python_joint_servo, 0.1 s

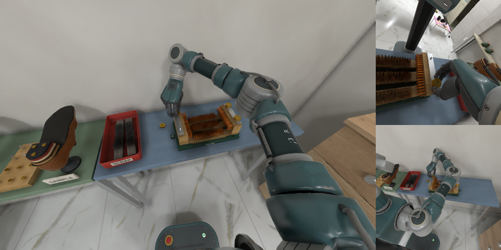R joints 92 14 -86 55 124 -107 -106, 552 -5 921, 0 0 -100, -89 45 0, 21, tips 14 28 124, 23 63 125, 6 65 125, -10 43 56, -22 42 51. Torso joints 583. Base. Camera 133 -10 1302, 66 -7 -75, -11 -99 0
arm.servo_j([1.600, 0.252, -1.504, 0.965, 2.171, -1.864, -1.843])
arm.gripper.move(0.021)
arm.move_thumb(0.014, 0.028, 0.124)
arm.move_index(0.023, 0.063, 0.125)
arm.move_middle(0.006, 0.065, 0.125)
arm.move_ring(-0.010, 0.043, 0.056)
arm.move_little(-0.022, 0.042, 0.051)
torso.move(0.583)
base.move(0.000, 0.000, 0.000)

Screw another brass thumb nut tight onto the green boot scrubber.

arm.servo_j([1.595, 0.327, -1.493, 1.059, 2.197, -1.731, -1.641])
arm.gripper.move(0.007)
arm.move_thumb(0.017, 0.047, 0.119)
arm.move_index(0.022, 0.056, 0.123)
arm.move_middle(0.006, 0.057, 0.122)
arm.move_little(-0.021, 0.042, 0.051)
torso.move(0.581)
